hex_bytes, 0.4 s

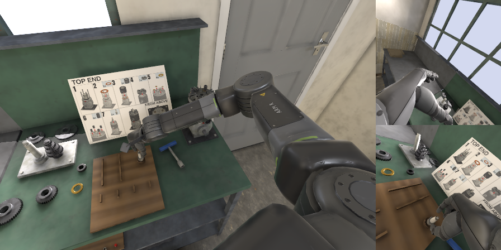R -198 592 430, -5 100 -6, -75 0 67, 20, tips 15 23 124, 15 71 126, 6 44 74, -10 40 66, -21 39 60. L -453 38 -34, 7 43 90, 100 3 -9, 96, tips 15 12 123, 21 -106 124, 4 -106 125, -13 -107 122, -28 -104 102. Base. Head -34 45. Camera 1470, 0 71 70, 100 0 0

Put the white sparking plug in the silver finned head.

7D97FC944800800800CB8800800800800800800800800800800800800800800800800800800800800800000800800800800800800800800800800800800800800800800800800800800
